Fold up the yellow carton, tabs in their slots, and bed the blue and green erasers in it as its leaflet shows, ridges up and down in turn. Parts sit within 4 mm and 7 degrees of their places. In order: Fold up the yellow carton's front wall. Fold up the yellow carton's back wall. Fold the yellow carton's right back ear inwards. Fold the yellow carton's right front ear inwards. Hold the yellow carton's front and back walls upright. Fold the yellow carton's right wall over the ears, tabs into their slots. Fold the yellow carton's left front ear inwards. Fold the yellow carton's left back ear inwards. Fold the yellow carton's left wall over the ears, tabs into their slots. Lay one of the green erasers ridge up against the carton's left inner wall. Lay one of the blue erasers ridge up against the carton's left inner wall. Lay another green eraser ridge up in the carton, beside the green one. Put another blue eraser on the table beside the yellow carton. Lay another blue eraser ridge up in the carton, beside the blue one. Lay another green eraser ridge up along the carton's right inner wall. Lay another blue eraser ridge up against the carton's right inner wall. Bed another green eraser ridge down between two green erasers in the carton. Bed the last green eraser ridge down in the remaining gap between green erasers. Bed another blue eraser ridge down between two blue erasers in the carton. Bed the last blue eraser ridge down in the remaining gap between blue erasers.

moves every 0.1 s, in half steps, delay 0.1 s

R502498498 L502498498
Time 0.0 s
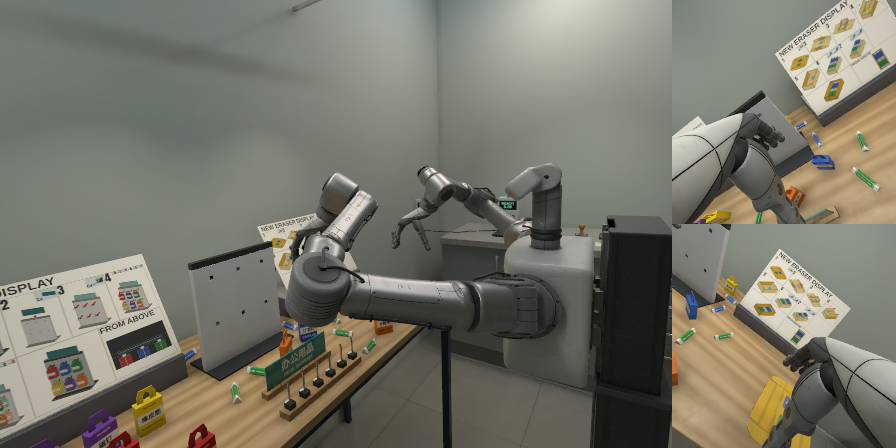C510 R563579560500600500419500558104t509490633i525612635m507613635r489613631e644549604 L483569496500600500581500442104t509510633i525388635m506387635r489387631e491554399

R502494498 L502494498
R502482498e498486500 L502482498e499486504
R502468498e498470502 L502468498e499470504
R502454498e498458502 L502454498e499458504
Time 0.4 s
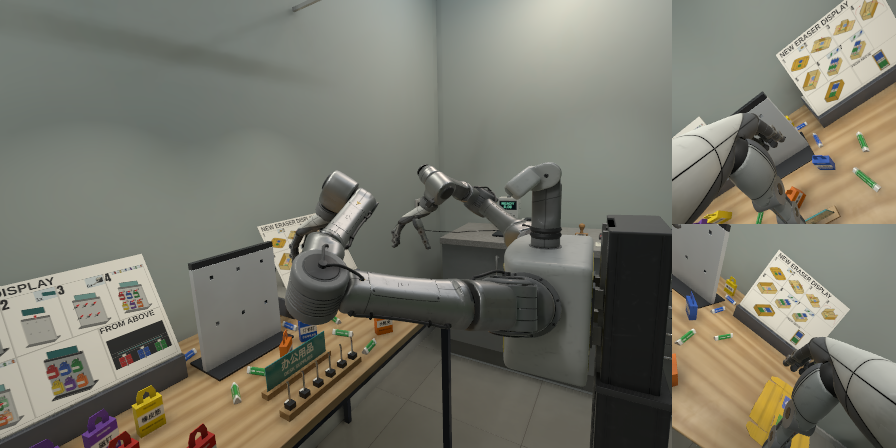C510 R563575560500600500419500558104t509490633i525612635m507613635r489613631e644546604 L483566496500600500581500442104t509510633i525388635m507387635r489387631e491551399

R502444498e496454499 L502444498e499452506
R500444498e496454499 L502444498e499454506
R500452498e496456499 L502450498e499458504
R502458498e498460500 L502458498e499460504
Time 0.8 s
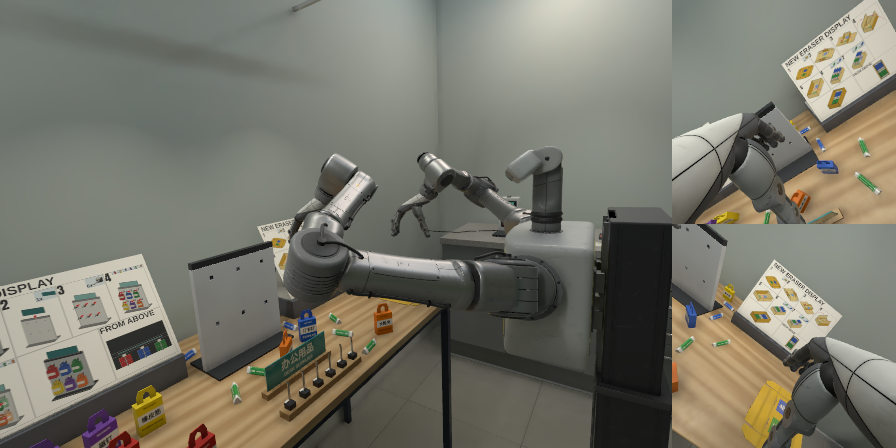C510 R563565560500600500419500558104t509490633i525612635m507613635r489613631e644536604 L483555496500600500581500442104t509510633i525388635m506387635r489387631e491541400

R502458498e498462502 L502460498e499462504
R502456498e498462502 L502456498e499460504
R502458498e498462502 L502456498e499460504
R502458498e498460500 L502456498e499460504
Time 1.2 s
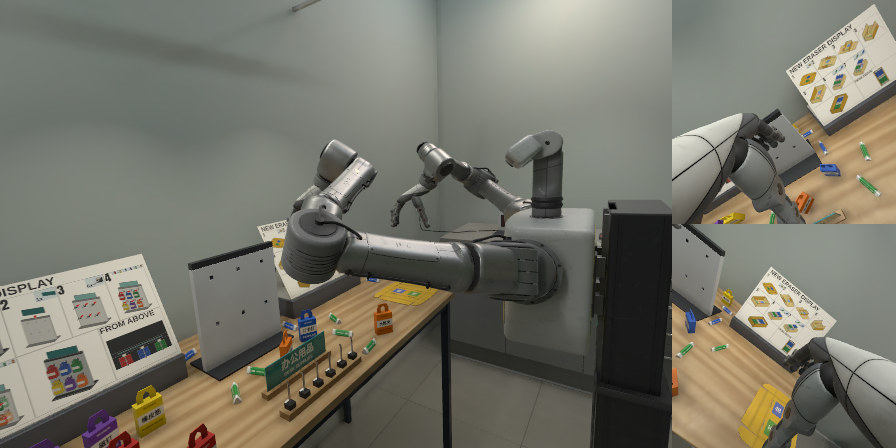C510 R563556560500600500419500558104t509490633i525612635m507613635r489613631e644528604 L483547496500600500581500442104t509510633i525388635m507387635r489387631e491532400

R502460498e498462502 L502460498e498464502
R502468498e500466502 L500470498e498466500
Re500480502 L500484498
L502496498
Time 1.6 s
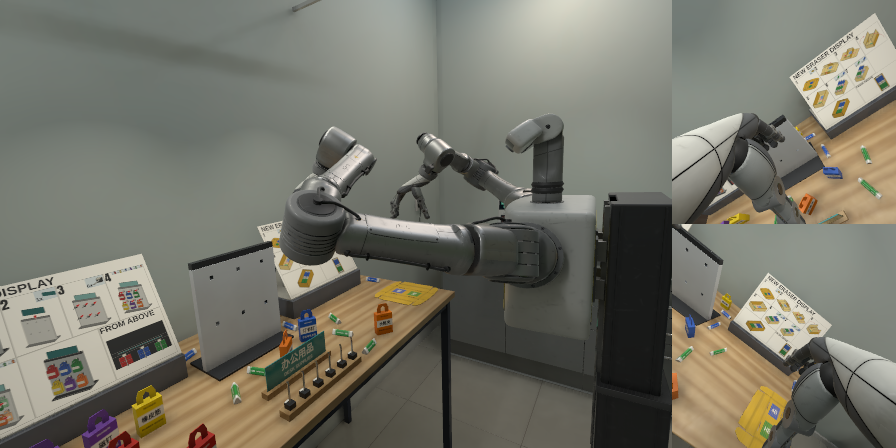C510 R563550560500600500419500558104t509490633i525612635m507613635r489613631e644521604 L483541496500600500581500442104t509510633i525388635m506387635r489387631e491525399

hold
hold
hold
R502496498
B498495499
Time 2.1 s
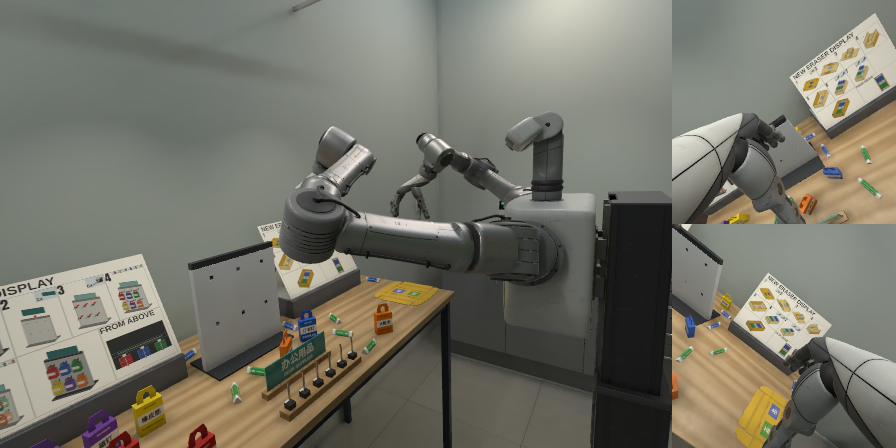C510 R563550560500600500419500558104t509490633i525612635m507613635r489613631e644521604 L483541496500600500581500442104t509510633i525388635m507387635r489387631e491525399

B495485498
B491473498
B488462497
B484453495
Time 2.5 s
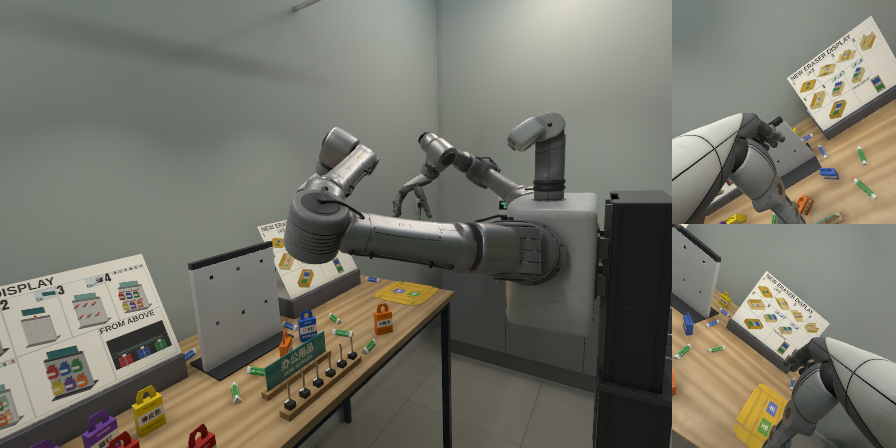C510 R569550564501600500419500559104t509490633i525612635m507613635r489613631e654521610 L489541500501600500581500442104t509510633i525388635m506387635r489387631e499525407

B481445494
B479439494
B479435494
B479435493
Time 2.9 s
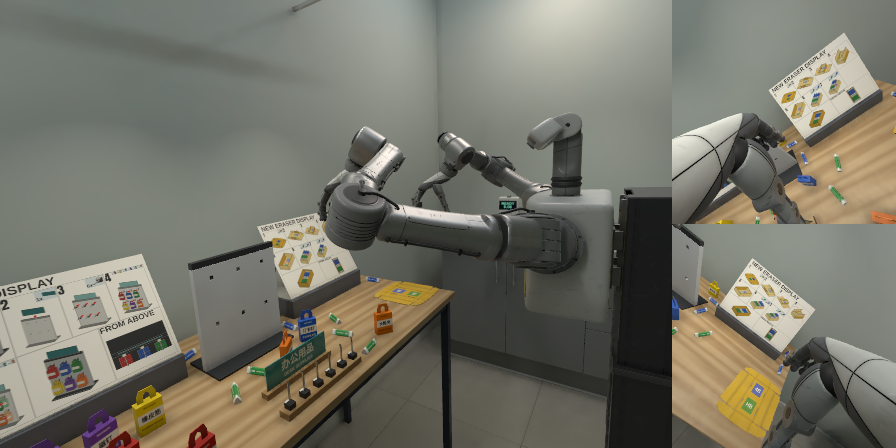C510 R592550580500600500420500560104t509490633i525612635m507613635r489613631e677521624 L510541517500600500580500440104t509510633i525388635m506387635r489387631e519525423

B479436493
B480440494
B482447495
B484455495
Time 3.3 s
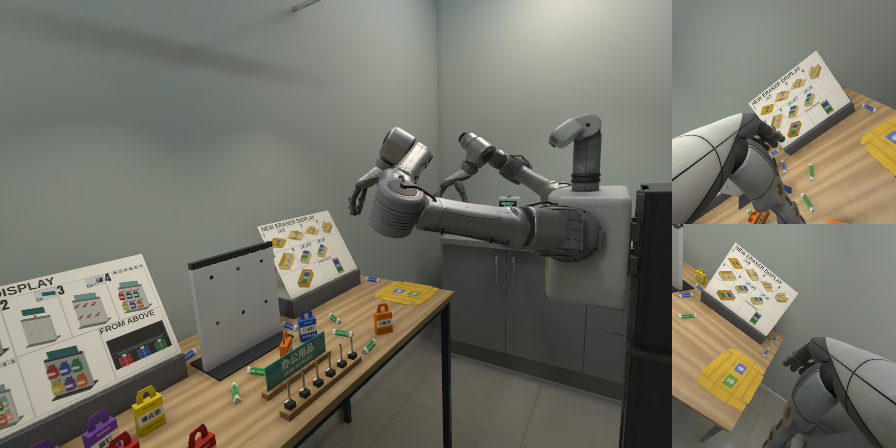C510 R616550597500600500421500561104t509490633i525612635m507613635r489613631e701521639 L534541536500600500579500439104t509510633i525388635m507387635r489387631e539525441

B488464496
B492475497
B496487499
hold
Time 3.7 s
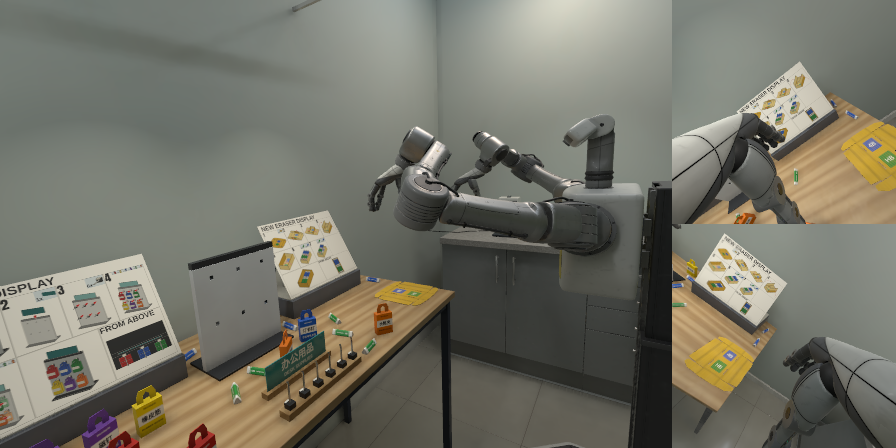C510 R629550606500600500422500562104t509490633i525612635m507613635r489613631e712521645 L546540546500600500578500438104t509510633i525388635m507387635r489387631e549526448

hold
hold
hold
hold
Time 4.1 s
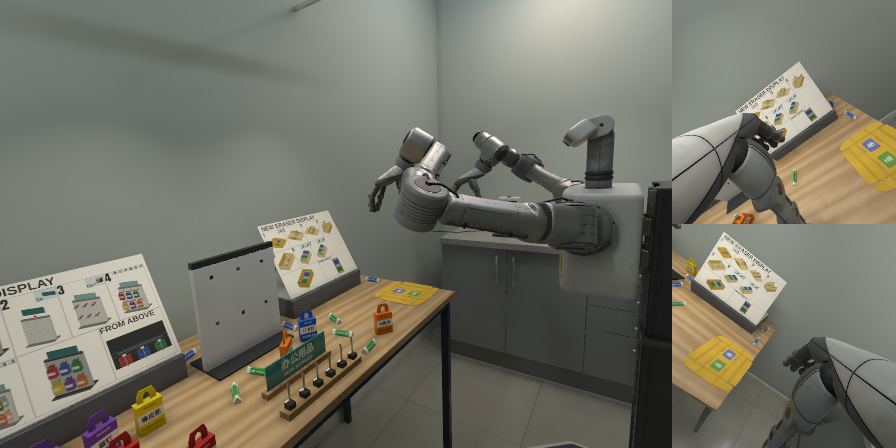C510 R628550605500600500422500562104t509490633i525612635m507613635r489613631e712521645 L545541545500600500578500438104t509510633i525388635m506387635r489387631e549525448

hold
hold
hold
Lt500499500i500499500
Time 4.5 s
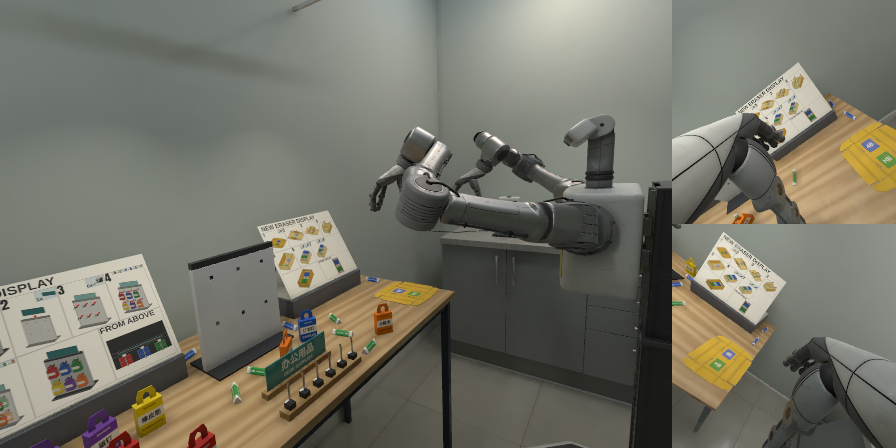C510 R629550606500600500422500562104t509490633i525612635m507613635r489613631e712521645 L546541545500600500578500438104t509510633i525388635m507387635r489387631e549525448

Lt503481504i501490496m500494500r500498500
Lt508450504i502479490m500481497r499489497
Lt515417489i503465477m499464488r496477490
Lt518408466i503468475m498458479r494472485
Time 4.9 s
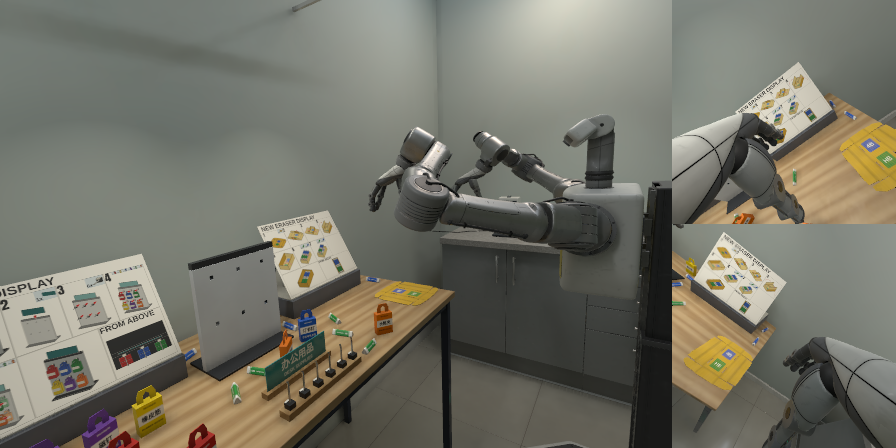C510 R629550605500600500422500562104t509490633i525612635m507613635r489613631e712521645 L546541545500600500578500438088t514477638i526372628m507373634r488379630e549525448

Li502481483m498474484r494472480
Lt507470477m499489490r497485489
Lt502491491i500497496m500494493r498491492
Li501504504m500510508r499500500
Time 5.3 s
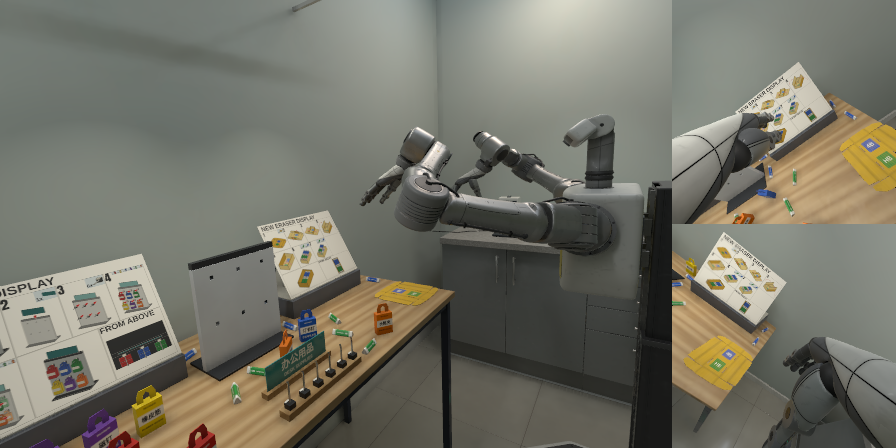C510 R629550605500600500422500562104t509490633i525612635m507613635r489613631e712521645 L546541545500600500578500438039t530399605i529347608m505339615r482348610e549525448

Lt499504500i502514512m500567523r502538520
Lt498512501i502529521m501612493r506594509
Lt498514500i502523516m501597445r508605461
Lt498511499i501514509m502546438r505565433
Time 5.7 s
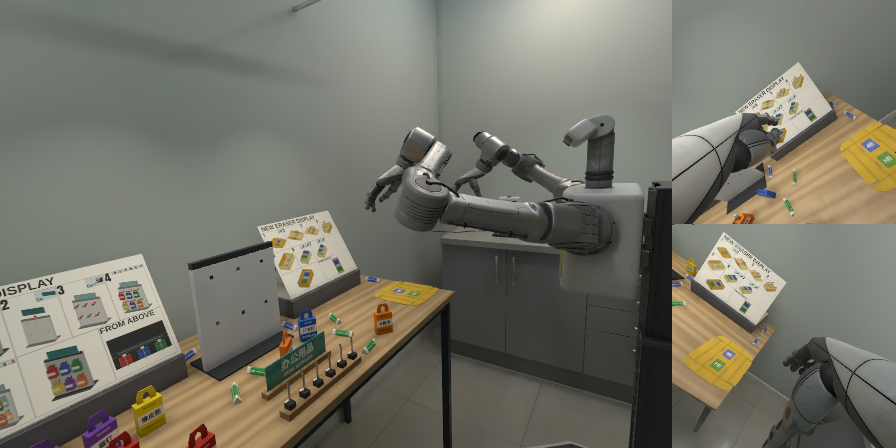C510 R629550605500600500422500562104t509490633i525612635m507613635r489613631e712521645 L546541545500600500578500438000t529404603i531368624m504434623r486420627e549525448

Lt499507499i500508504m500508464
Lt500503498i500507503m500500489
Lt500503500
Li500502501
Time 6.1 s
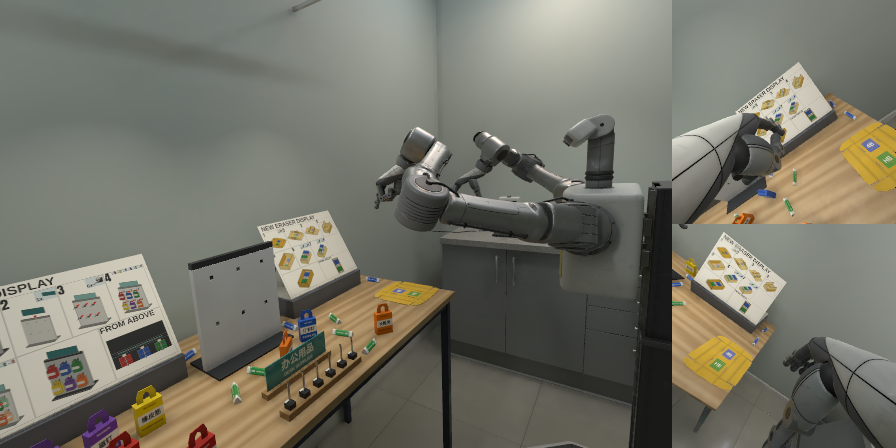C510 R629550605500600500422500562104t509490633i525612635m507613635r489613631e712521645 L546541545500600500578500438000t528413601i531380631m506457572r489459564e549525448

L501500506502500500500m500500498
L500506522506502501500e498502512
L497514542510504502500e499498518
L496520564514504502500t500501501e498496524
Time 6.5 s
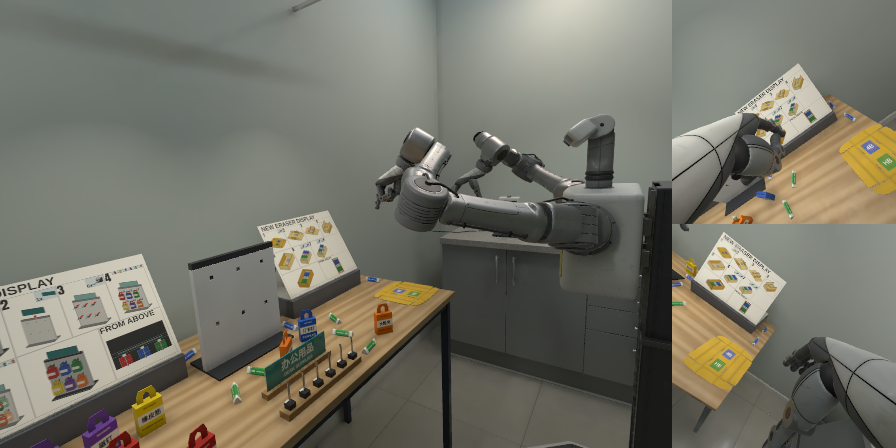C510 R629550605500600500422500562104t509490633i525612635m507613635r489613631e712521645 L546542548500600502578502437000t527414601i531381631m505457571r489460563e549525450

L495528582517506505500e499494532
L495534596521510507500e500492538
L497544605523514508500e500492540
L503552610525520510500e501492545
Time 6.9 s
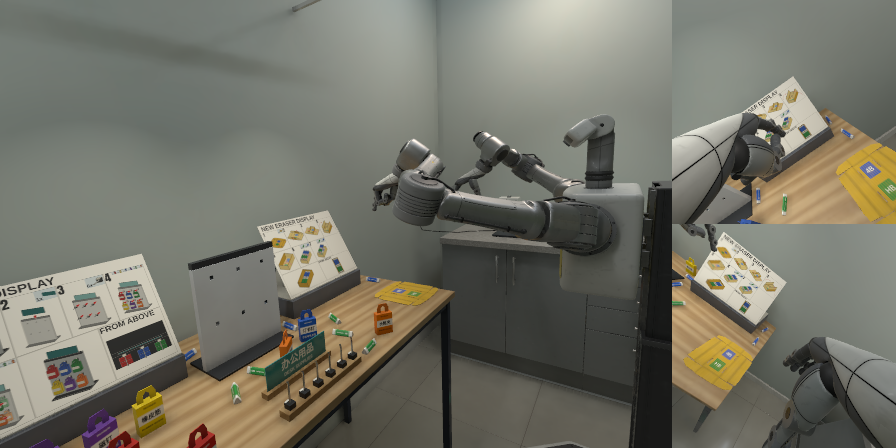C510 R629550606500600500422500562104t509490633i525612635m507613635r489613631e712521645 L544548567497599514574511434000t527414601i531382631m505457570r489460563e549523458

L511560609524526512500e503490547
L518570602522532512500e506488550
L524578589518536513500e508484550
L531588572512540512500e510484550
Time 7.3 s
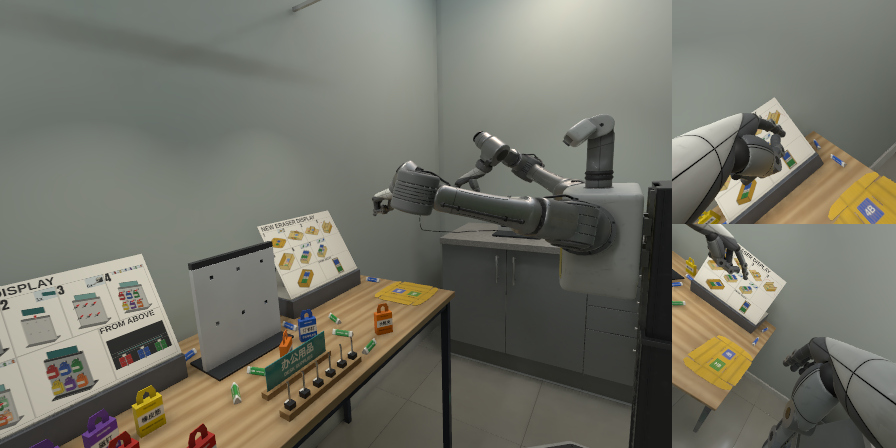C510 R629550606500600500422500562104t509490633i525612635m507613635r489613631e712521645 L545561590494596528559526423000t527414602i531382631m505457570r489460563e550519468

L536596550504544511500e510482548
L534600526499546508500e513482547
L530602501491546507500e515478543
L524602478483542503500e516478539
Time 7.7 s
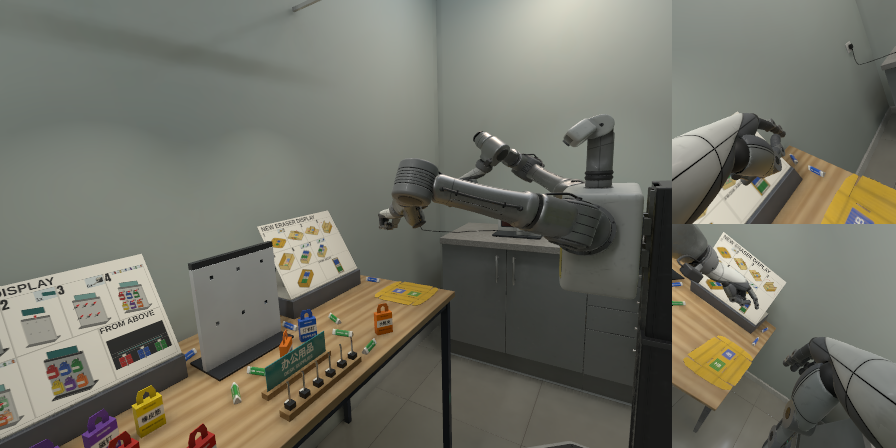C510 R629550606500600500422500562104t509490633i525612635m507613635r489613631e712521645 L552581599495595530531530410000t527414602i531382631m505457570r489460563e553514477

L515596460477538502500e518474537
L507586446475534502500e517476533
L498574439473528502500
L494560436474522500500
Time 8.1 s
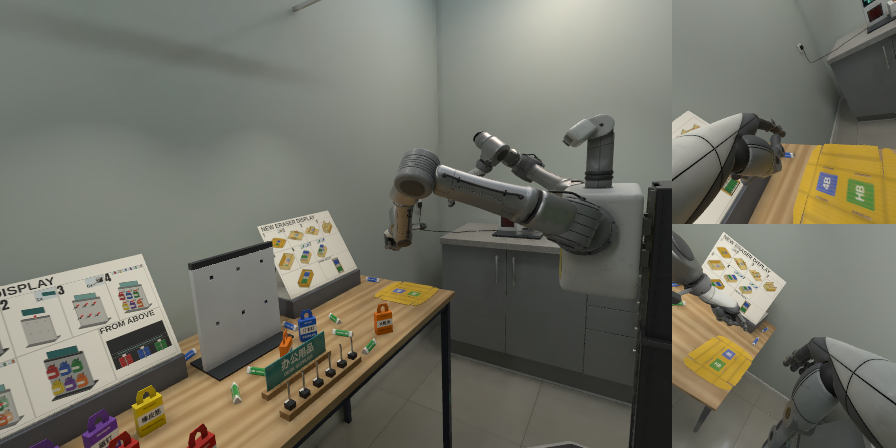C510 R629550606500600500422500562104t509490633i525612635m507613635r489613631e712521645 L555601591499599516505516401000t527414602i531382631m505457570r489460563e556509483

L493542444476516500500
L495528457482510501500
L496514475490506500500
L498506488
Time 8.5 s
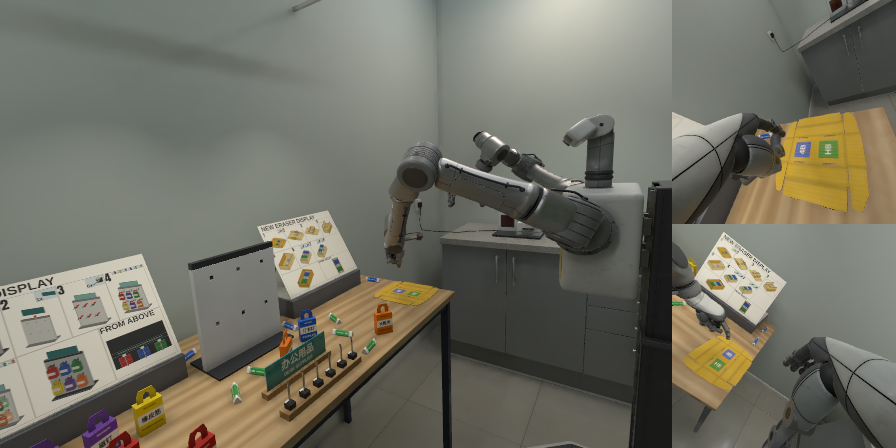C510 R629550606500600500422500562104t509490633i525612635m507613635r489613631e712521645 L554609580500600501495501400000t527414602i531382631m505457570r489460563e558506485

hold
hold
hold
hold
L502498498
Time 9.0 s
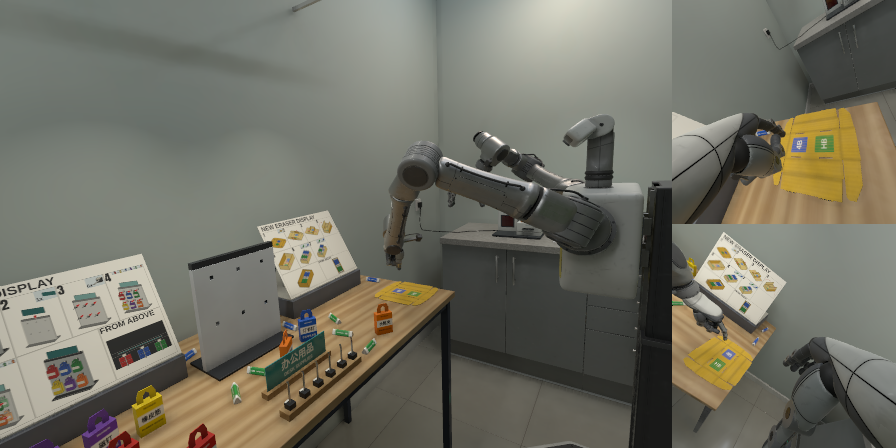C510 R629550606500600500422500562104t509490633i525612635m507613635r489613631e712521645 L553610580500600500495500400000t527414602i531382631m505457570r489460563e558506486

L503496496
L503496496
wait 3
Rr500498500
Rr499474500
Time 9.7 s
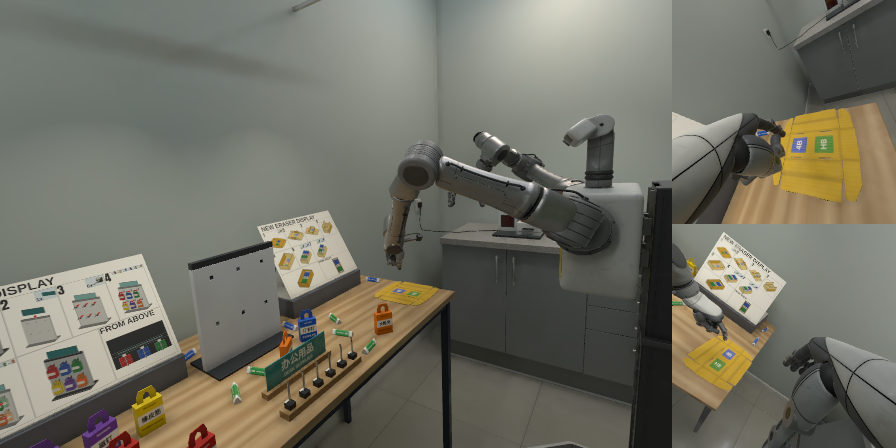C510 R629550606500600500422500562104t509490633i525612635m507613635r489613631e712521645 L554609580500600500495500400000t527414602i531382631m505457570r489460563e558505486

Ri501500500r499442481
Rr500438454
Rr501463447
Rr502488465
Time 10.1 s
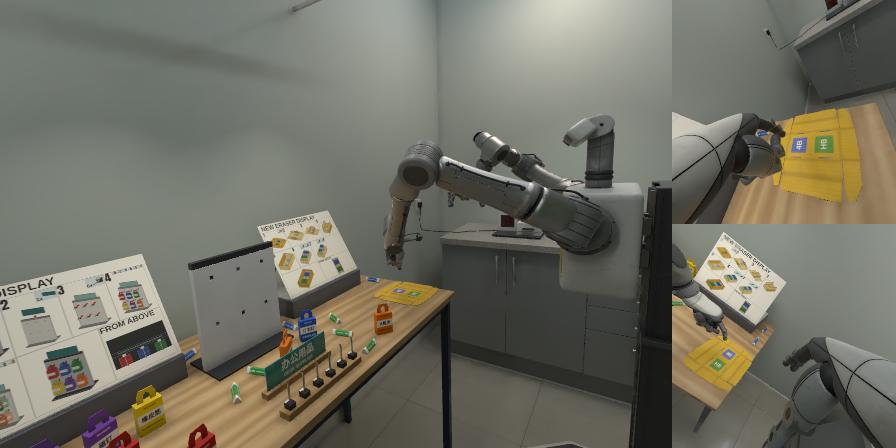C510 R629550606500600500422500562104t509490633i526612635m507613635r488544588e712521645 L554609580500600500495500400000t527414602i531382631m505457570r489460563e558505486

Rr501498487
Rr501500493
hold
R501500494498500502500
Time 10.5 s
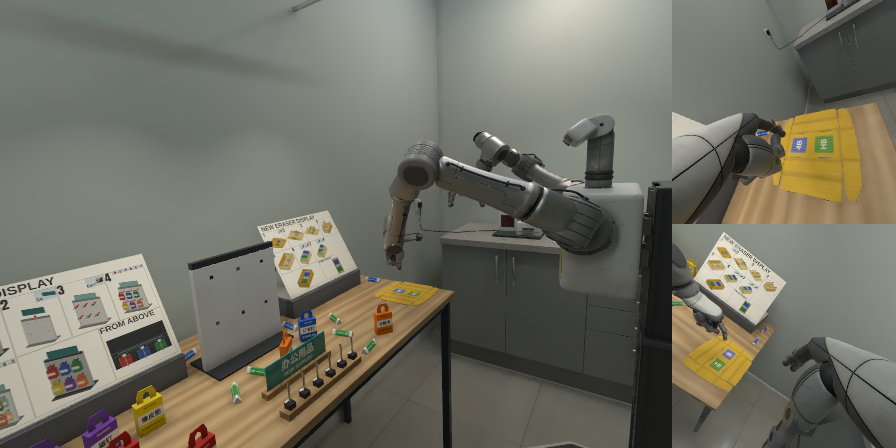C510 R629550606500600500422500562104t509490633i526612635m507613635r490543572e712521645 L554609580500600500495500400000t527414602i531382631m505457570r489460563e558505486

R497506483489500502500
R493516468479502505500e497514504
R489522454468504507500e499516504
R489526440458506509500e503520505
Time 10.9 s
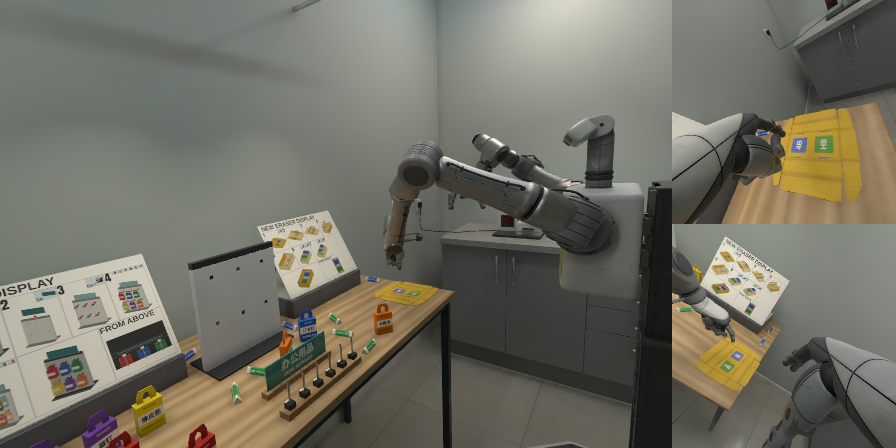C510 R627553600497599487422506563104t509490633i526612635m507613635r490543571e712523646 L554609580500600500495500400000t527414602i531382631m505457570r489460563e558505486

R488526425446510510500e503528507
R488522413432514507500e505536509
R487514403418520505500e509540509
R486500398405528501500e511540508
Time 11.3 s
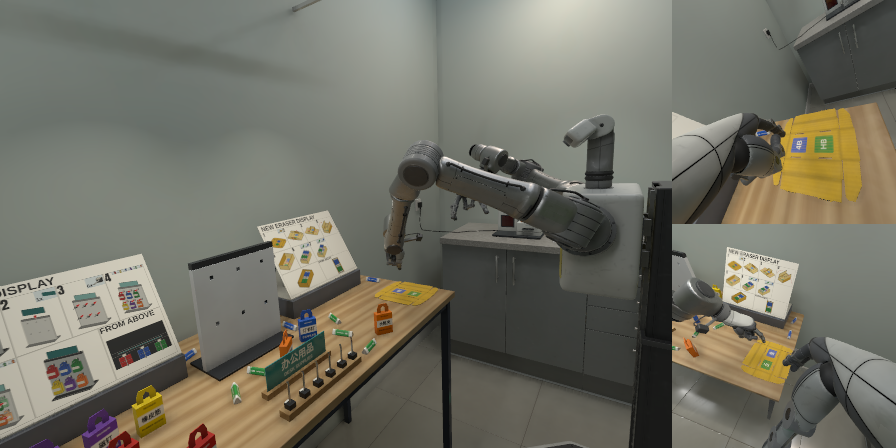C510 R625557581490583445428532562104t509490633i526612635m506613635r490543571e713528647 L554609580500600500495500400000t527414602i531382631m505457570r489460563e558505486

R486484398393536495500e511548508
R484466408383544487500e515556508
R477450427374550478500e519558509
R466440458365556468500e521556505
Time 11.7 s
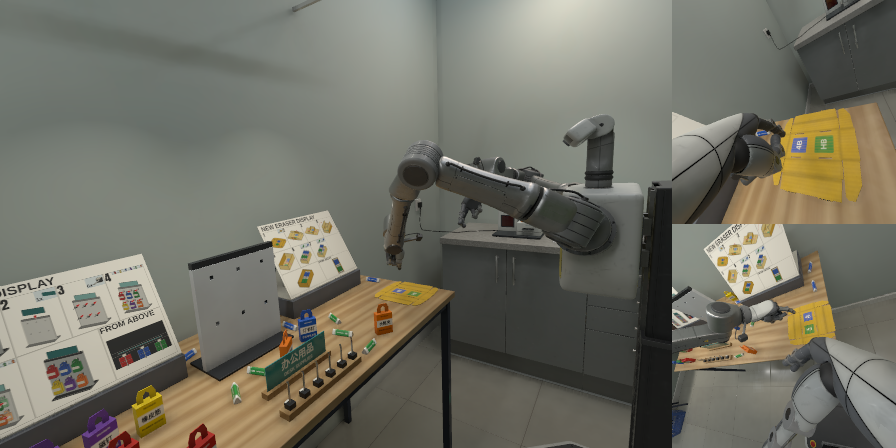C510 R620549561471523407450579535104t509490633i526612635m506613635r490543571e715537648 L554609580500600500495500400000t527414602i531382631m505457570r489460563e558505486

R455436491359562459500e520560503
R444438523352564450500e516564503
R435446548351562446500e506560503
R428460567349560441500e492560501
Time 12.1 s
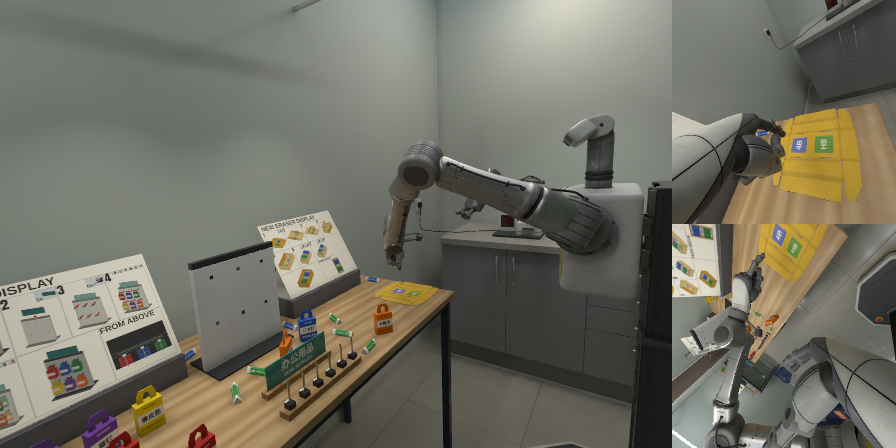C510 R607534565430458443482589458104t509490633i526612635m506613635r490543571e718547649 L554609580500600500495500400000t527414602i531382631m505457570r489460563e558505486

R430486584349556441500
R434514595349554443500
R445548603351554444500
R457576601355554446500e486556496
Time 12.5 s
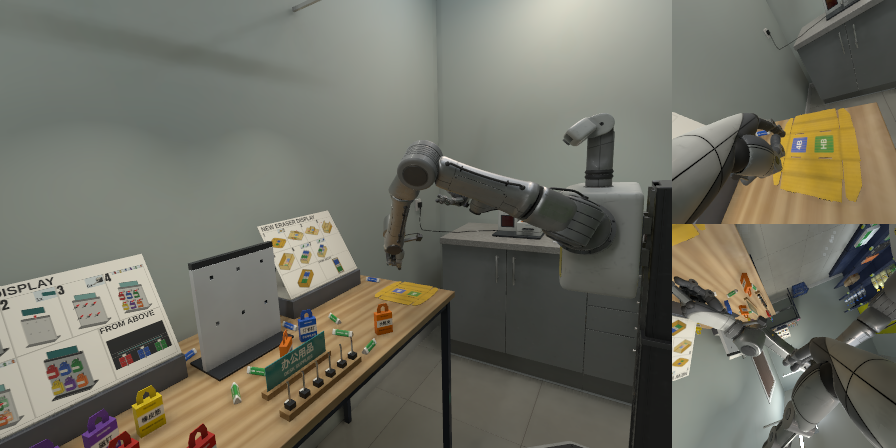C510 R592536587404477517479516404104t509490633i526612635m506613635r490543571e716557649 L554610580500600500495500400000t527414602i531382631m505457570r489460563e558505486

R471600595360554451500e490548496
R485614583369556457500e487548494
R498622573379558460500e487546492
R511626558390558464500e489542492
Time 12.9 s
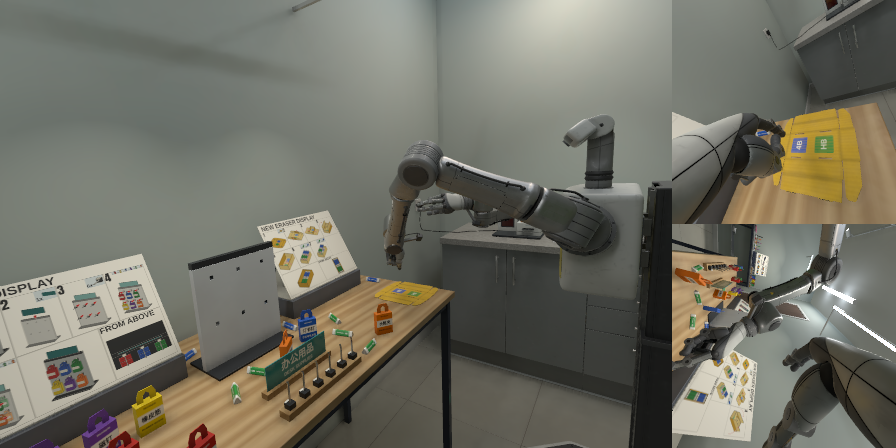C510 R588562607421542544439450439104t509490633i526612635m506613635r490543571e715566648 L554609580500600500495500400000t527414602i531382631m505457570r489460563e558505486

R521624544402558468500e489538492
R531620533416558470500e489534492
R536608526429556474500e489528492
R538594516443552479500e491524494
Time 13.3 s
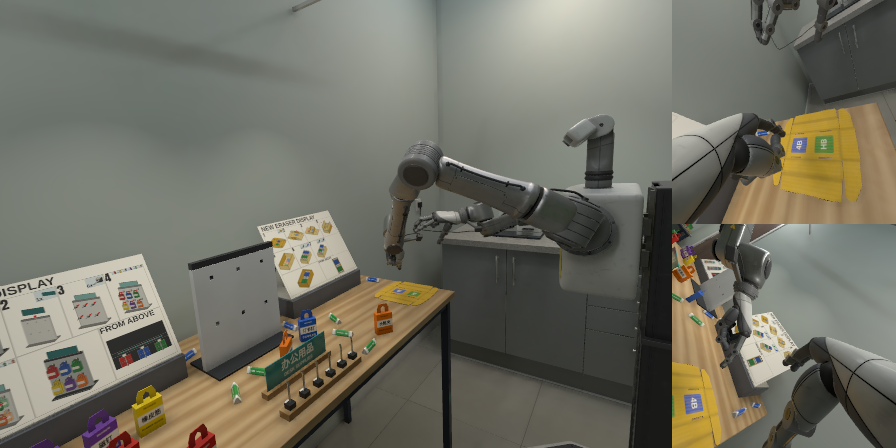C510 R594588614450581531415447503104t509490633i526612635m506613635r490543571e714573646 L554609580500600500495500400000t527414602i531382631m505457570r489460563e558505486

R535578510455546481500e490520496
R532562505464538484500e489520494
R526546504474528488500e493516495
R520530501483520491500e494510497
